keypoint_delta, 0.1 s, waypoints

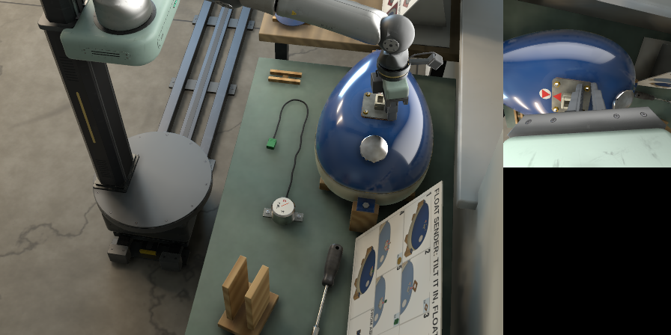R 272 1174 1039, 8 100 -5, 6 -5 -100, 14. Camera 1399, -3 80 60, 100 4 0

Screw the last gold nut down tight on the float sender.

R499500499502499495500499507
